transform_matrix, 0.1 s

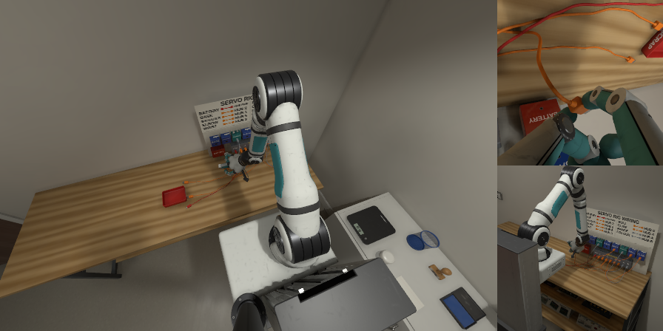R 559 105 139, 40 53 -75, 46 60 66, 36, tips 0 28 100, 14 -3 147, 16 20 108, -15 19 106, -12 -2 145. Camera 10 163 950, 53 -19 -83, -33 -95 0
matrix: -0.796 0.457 0.398 0.559 0.606 0.597 0.526 0.105 0.002 0.660 -0.752 0.139; gripper: 0.036; thumb: 0.000 0.028 0.100; index: 0.014 -0.003 0.147; middle: 0.016 0.020 0.108; ring: -0.015 0.019 0.106; little: -0.012 -0.002 0.145

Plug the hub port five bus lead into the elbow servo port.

matrix: -0.632 0.584 0.509 0.571 0.775 0.474 0.418 0.049 0.003 0.659 -0.752 0.160; index: 0.002 -0.001 0.140; middle: 0.016 0.021 0.107; ring: -0.015 0.019 0.107; little: -0.001 -0.002 0.139
